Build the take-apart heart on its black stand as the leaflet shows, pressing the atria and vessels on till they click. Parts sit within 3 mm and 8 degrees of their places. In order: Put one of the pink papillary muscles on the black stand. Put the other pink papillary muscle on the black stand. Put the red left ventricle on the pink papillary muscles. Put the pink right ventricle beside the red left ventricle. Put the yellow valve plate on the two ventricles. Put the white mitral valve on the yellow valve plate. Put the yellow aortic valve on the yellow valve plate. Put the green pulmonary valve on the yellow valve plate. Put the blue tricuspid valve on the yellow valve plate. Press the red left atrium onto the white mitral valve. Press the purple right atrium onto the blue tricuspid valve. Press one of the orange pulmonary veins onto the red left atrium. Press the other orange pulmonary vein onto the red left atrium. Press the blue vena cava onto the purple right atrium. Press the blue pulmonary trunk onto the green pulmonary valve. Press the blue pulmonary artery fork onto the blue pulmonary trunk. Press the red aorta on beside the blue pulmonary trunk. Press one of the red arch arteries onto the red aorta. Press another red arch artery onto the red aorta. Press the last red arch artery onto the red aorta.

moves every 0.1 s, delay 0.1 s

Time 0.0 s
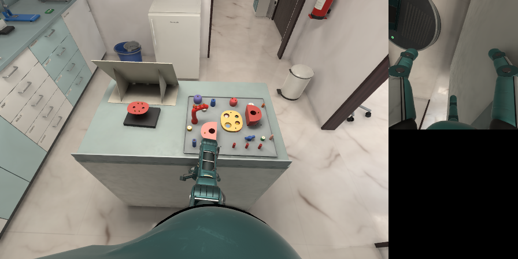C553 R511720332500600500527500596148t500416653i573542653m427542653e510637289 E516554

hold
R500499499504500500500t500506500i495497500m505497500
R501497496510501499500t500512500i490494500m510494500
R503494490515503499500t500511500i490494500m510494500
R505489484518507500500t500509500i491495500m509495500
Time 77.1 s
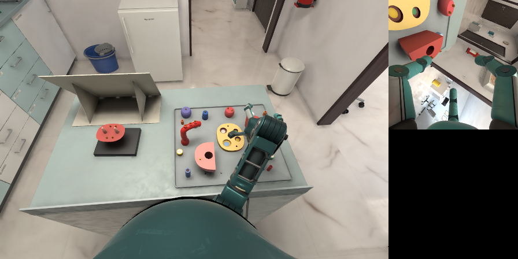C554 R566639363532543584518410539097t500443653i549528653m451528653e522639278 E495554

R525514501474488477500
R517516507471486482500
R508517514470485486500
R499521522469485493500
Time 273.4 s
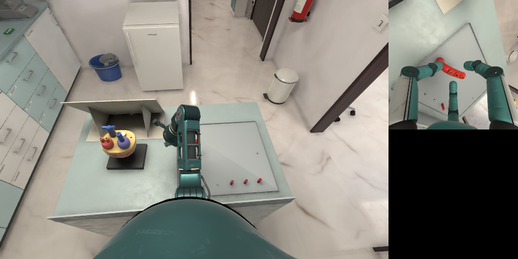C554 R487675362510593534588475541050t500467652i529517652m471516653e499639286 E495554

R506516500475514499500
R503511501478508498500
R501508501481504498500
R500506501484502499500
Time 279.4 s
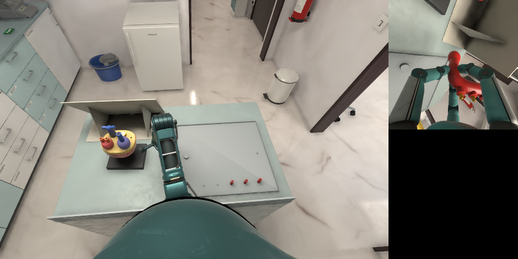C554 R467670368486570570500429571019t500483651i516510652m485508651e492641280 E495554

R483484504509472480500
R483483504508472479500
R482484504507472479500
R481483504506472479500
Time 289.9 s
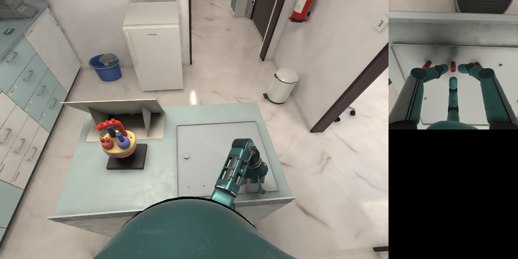C554 R561703327500600500409500541024t500480653i517510652m483510652e516642275 E495554

R500510500
R500508500
R500505500
hold
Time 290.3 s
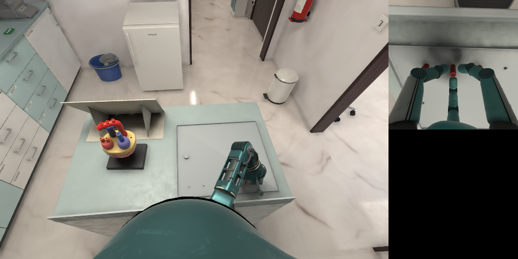C554 R561707327500600500409500541024t500480653i517510652m483510652e516642275 E495554

hold
Rt500503500i498499500m502499500
Rt500505500i496498500m504498500
Rt500505500
Rt500505500i496498500m504498500
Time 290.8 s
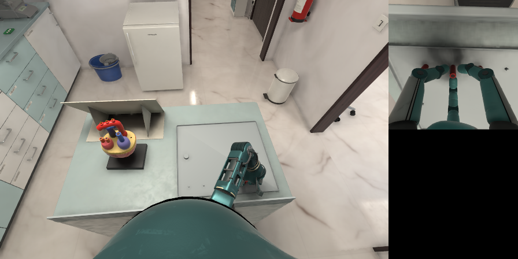C554 R561708327500600501409500541020t500482653i516509652m484509652e516642275 E495554

Rt500505500i496498500m504498500
Rt500505500i496498500m504498500
Rt500501500i498499500m504497500
Rt500510495i488493493m512493493
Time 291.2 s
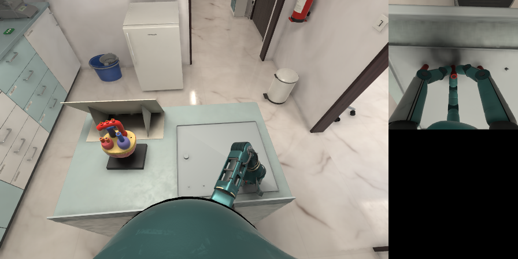C554 R561708327500600501409500541011t500487653i512507653m488507653e516642275 E495554

Rt500519488i477487483m523487483
Rt500526483i469482474m531482474
Rm530483475
Ri470483476
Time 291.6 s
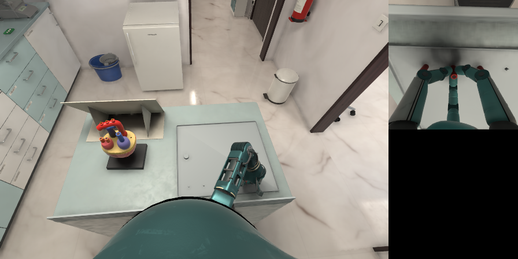C554 R561708327500600501409500541007t500489652i511506652m490506652e516642275 E495554

hold
hold
R500496500
R500493500
R500490500
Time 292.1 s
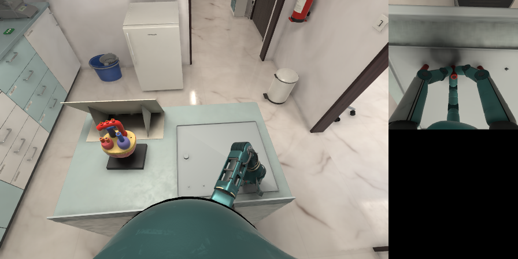C554 R561707327500600501409500541007t500489652i511506652m490506652e516642275 E495554

R499489499
R500488500
R500490500
R500494500
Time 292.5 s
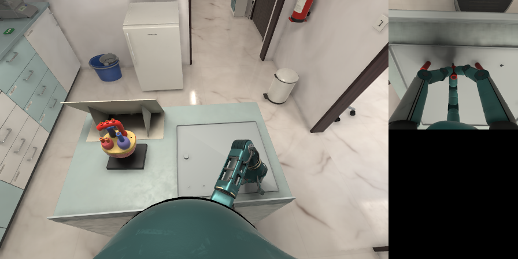C554 R561703327500600501409500541007t500490651i511506651m489506652e515642275 E495554

hold
hold
R500500500
R500498500
R499491501
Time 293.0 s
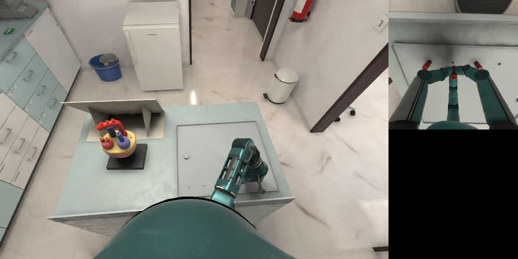C554 R561701327500600501409500541007t500490651i511506651m489506652e515642275 E495554

R498483503500499500500
R495474508500498500500
R491468513500496500500t500522486i470484476
R485463521500494500500
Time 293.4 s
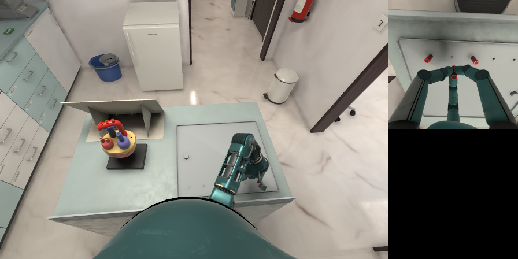C554 R560693329500600501408500539007t500490651i511506651m489506652e515642276 E495554

R479460528500492500500
R471460536500490500500
R465462539500488501500
R460466540501488501500
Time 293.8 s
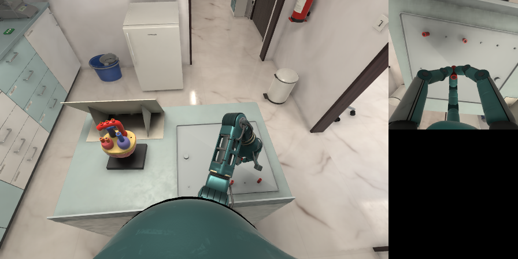C554 R550677342500600501404500527007t500490651i510506651m489506652e514639284 E495554

R458469539501488500500
R454471537501488500500
R451473535501487500500
R448475532501487501500i470484476m531483474
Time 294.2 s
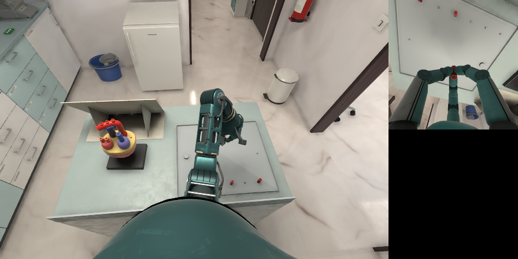C554 R531664358500600502400500510007t500490651i510506651m489506652e508632296 E495554

R447476530501488501500
R445478527502488501500i470484476m531483474
R443479524502488501500i470484476m531483474
R441480520501488501500i470484476m531483474
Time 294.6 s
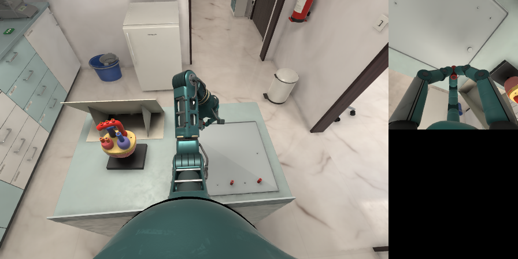C554 R509654370499600504400499491007t500490651i511506651m489506652e498624305 E495554

R439480516500488500500i470484476m531483474
R438482512500488500500i470484476m531483474
R437483509501488501500i470485476m531483474
R436483506500488501500i470485476m531483474
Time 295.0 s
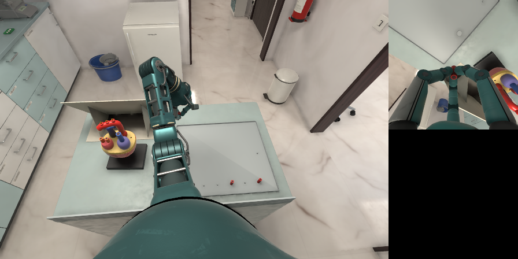C554 R483646376499600504403500474007t500490651i511506651m489506652e484616311 E495554

R436484502500488501500i470485476m531483474
R436485498500488500500i470485476m531483474
R436486495500488500500i470485476m531483474
R436486491500489500500i470485476m531483474
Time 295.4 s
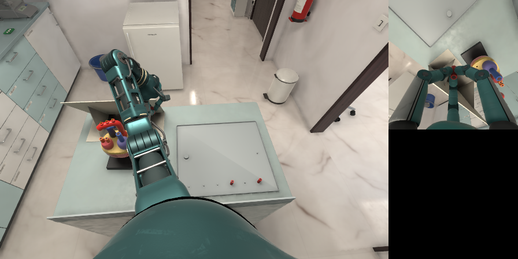C554 R456639376498600503409500458007t500490651i511506651m489506652e470607312 E495554

R438487488499489501500i470485476m531483474
R442489486499490501500i470485476m531483474
R448490486500490500500i470485476m531483474
R458495487500492500500i470485476m532484473
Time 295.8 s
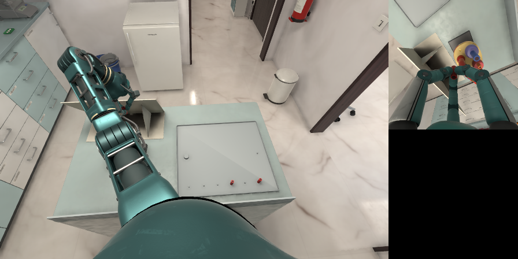C554 R431634371498600502417499444007t500490651i511506651m489506652e456598310 E495554

R467500489500494500500i470485476m532484473
R482507494i470485476m532484473
R494511499i470485476m532484473
R501510501500500501500i470485476m532484473
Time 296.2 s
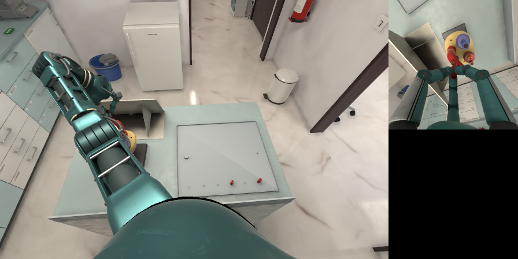C554 R419635368498600502421500438007t500490651i511506651m489506652e448592307 E495554

Ri470485476m532484473
Ri470485476m532484473
Ri470485476m532484473
Ri470485476m532484473
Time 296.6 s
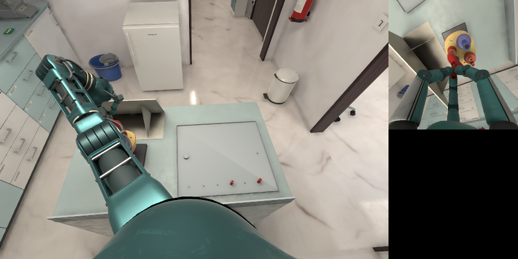C554 R419637368497600502421499438007t500490651i511506651m489506652e449593307 E495554

R499502500i469485476m532484473
R500504500i469486476m532484473
R500504500i469486476m532484473
R500503500i469486476m532484473
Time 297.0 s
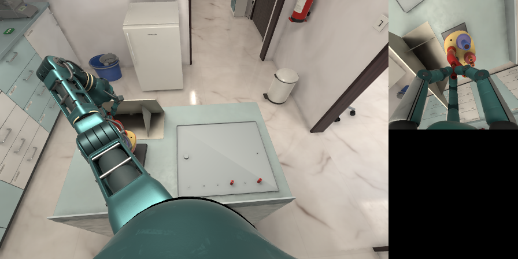C554 R419638368497600502421499438007t500490651i511506651m489506652e449593307 E495554

R500503500i469486476m532484473
R500503499i469486476m532484473
Ri469486476m532484473
R500501500i469486476m532484473
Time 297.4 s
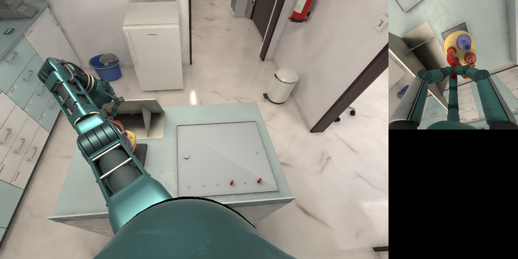C554 R419639368497600502421499438007t500490651i510506651m489506652e449594307 E495554

Ri469486476m532484473
Ri469486476m532484473
Ri469486476m532484473
R500502500i469486476m532484473
R500504500t500521487i469486476m532484473
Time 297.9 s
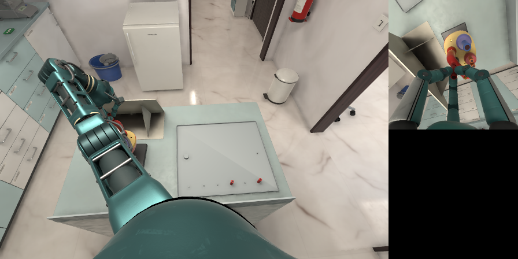C554 R419640368497600502421499438007t500490651i511506651m489506652e449594306 E495554

R500505500i469486476m532484473
R500504500i469486476m532484473
R500504500i469486476m532484473
Ri469486476m532484473
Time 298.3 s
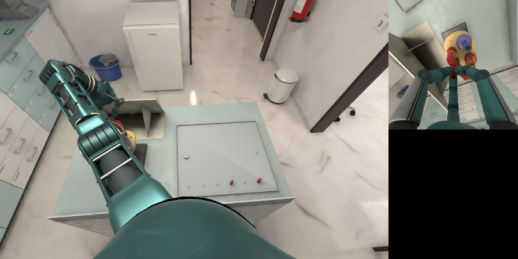C554 R419641368497600502421499438007t500490651i510506651m489506652e449594307 E495554

Ri469486476m532484473
Ri469486477m532484473
Ri469487477m532484473
R499502500i469487476m532484473
R499501500t500516490i476489483m526487481
Rt500506497i491496495m510495495
Rt500499500i501500500m499500500
Rt500499500
Rt500498500i501501500m499501500
Rt500498500i501501500m499501500
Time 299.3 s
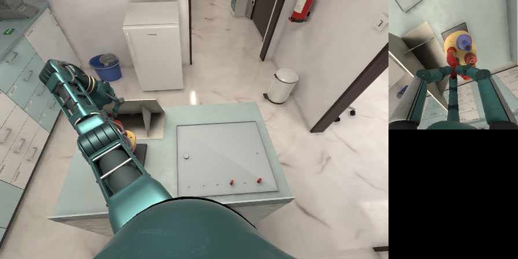C554 R419641368497600502421499438011t500488652i512507652m487507652e449594307 E495554

Rt500495500i504502500m496502500
R500500500t500493500i505503500m496502500
Rt500495500i504502500
hold
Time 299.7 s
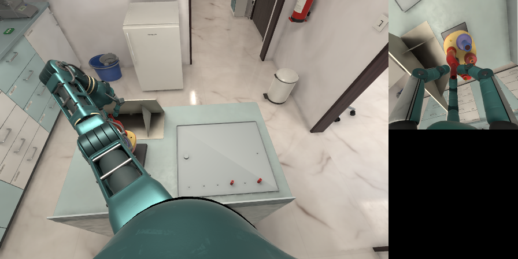C554 R419641368497600502421499438021t500482652i516509652m484509652e449594306 E495554

hold
hold
R500492500
R501485500
R506479503
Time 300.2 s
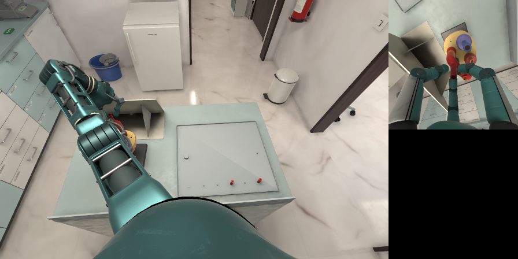C554 R419640368497600502421499438023t500480652i517510652m483510652e449594306 E495554

R515480506500502500500
R530487511500505500500
R544498516500507500500
R554505518499508500500
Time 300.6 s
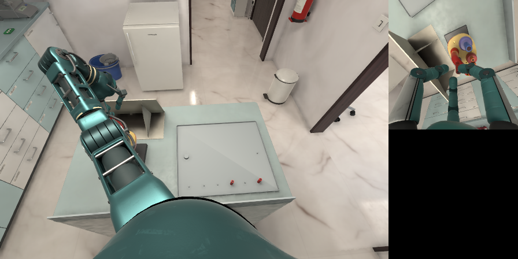C554 R425632370497600502419499441023t500480652i517510652m483510652e452594309 E495554

R560508517499508500500
R562510514499508500500
R561511511500509499500
R561512508500509499500
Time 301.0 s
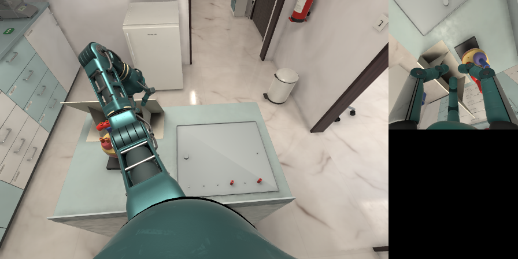C554 R449635377497600501413498451023t500480652i517510652m483510652e464601313 E495554

R561513506500509499500
R562514503500509500500
R562514500499509500500
R562515496499509499500
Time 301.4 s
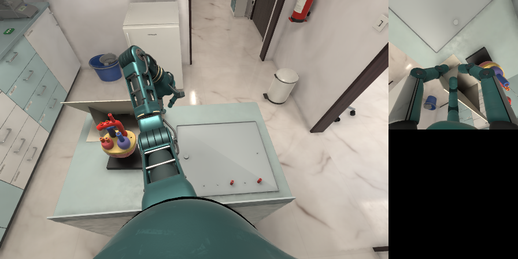C554 R475641380498600502407498463023t500480652i517510652m483510652e479609315 E495554

R561515493500509499500
R560517490500510499500
R560517488500510499500
R558518485499509500500
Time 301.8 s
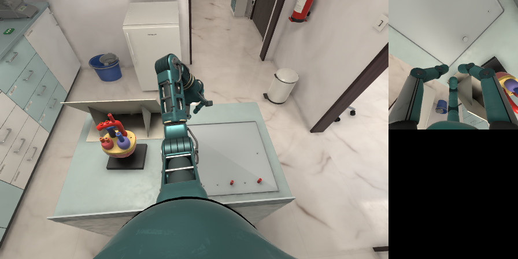C554 R501647377498600501403499476023t500480652i517510652m483510652e492616312 E495554

R558519482499509500500
R557520479500509499500
R555521476500510499500
R553522473500510499500
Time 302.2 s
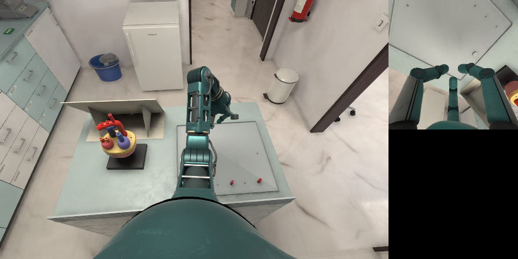C554 R525655370498600501401498489023t500480652i517510652m483510652e505623307 E495554

R551522472500509499500
R549524469499509499500
R547526467499510499500
R545528465500510500500
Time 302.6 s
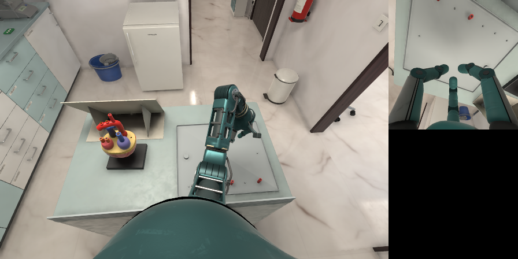C554 R547665358499600501400499503023t500480652i517510652m483510652e514629299 E495554

R542530463500509500500
R539532463500509499500
R535535463500509499500
R530536466500508499500
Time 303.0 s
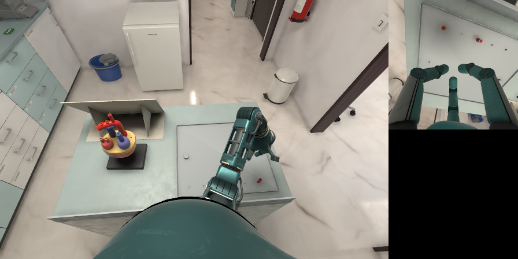C554 R565677343499600500401499517023t500480652i517510652m483510652e521635288 E495554

R524537470499507499500
R517535477499505499500
R511532484500503499500
R506527491500502499500
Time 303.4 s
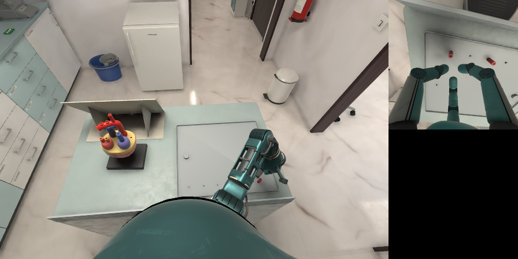C554 R576692331499600500404499526023t500480652i518510652m483510652e523638280 E495554

R503520496
R501511499
hold
R500500500
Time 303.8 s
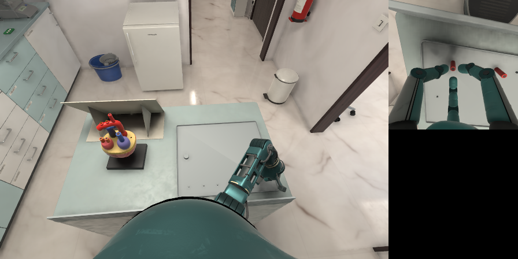C554 R577701328500600500404500528023t500480652i518510652m483510652e523639279 E495554

hold
R500500500
R500504500
R500507500
R500510500
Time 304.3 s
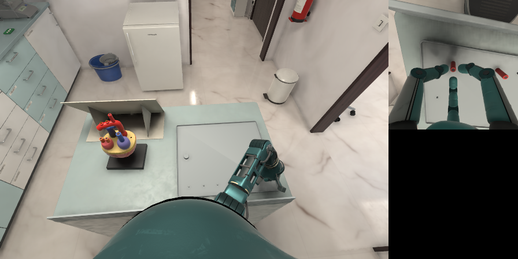C554 R578702328500600500404500528023t500480652i518510652m483510652e523639279 E495554

R500511500
R500510500500501500500
R500507500
R500504500
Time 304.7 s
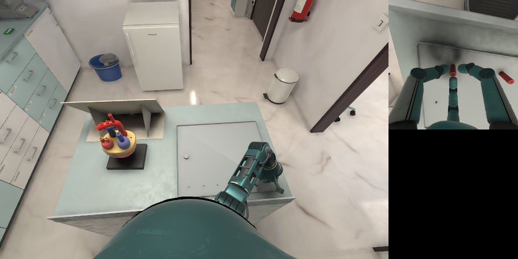C554 R578707328500600500404500529023t500480652i518510652m483510652e524638280 E495554

hold
hold
Rt500502500i499499500m502499500
Rt500504500i497498500m504498500
hold
